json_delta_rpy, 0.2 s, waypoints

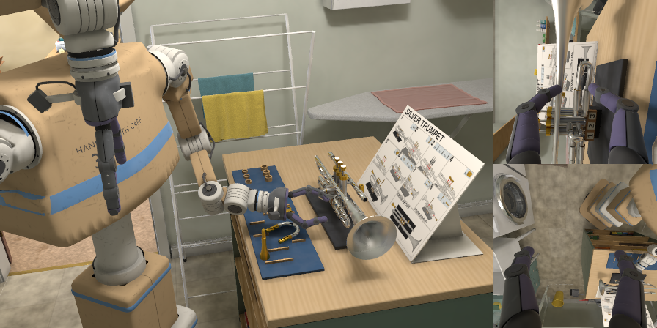R 297 -260 480, 0 0 -100, -57 82 0, 126, tips 0 -74 146, 0 74 147. L 420 346 98, 97 25 -8, -4 -17 -98, 42, tips 0 30 146, 0 -29 147. Base. Camera 728 -716 784, -40 80 -44, 91 42 -6

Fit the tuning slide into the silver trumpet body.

{"right": {"position": {"x": -0.4, "y": 0.5, "z": 0.2}}, "left": {"position": {"x": -16.4, "y": -0.8, "z": 8.6}, "rotation": {"roll": -6.8, "pitch": -0.8, "yaw": 0.5}, "grip": 0.34, "index": {"index_x": 0.0, "index_y": 0.2, "index_z": 0.0}}}
